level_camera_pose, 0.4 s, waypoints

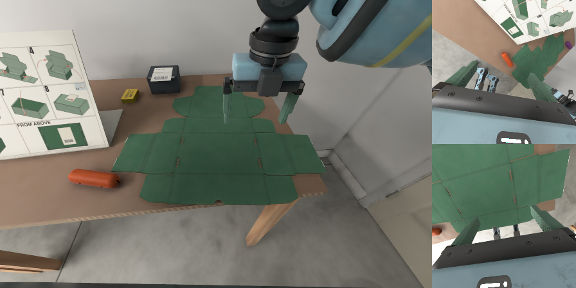R 84 220 272, 0 100 0, 100 0 0, 110. L -491 75 154, 32 90 28, 74 -42 52, 110. Base. Camera 370, 0 75 66, 100 0 0
R521555318500600500600500500110 L377519288532590528574458552110 B500500500

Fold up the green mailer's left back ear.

L400537299552584514573448544110
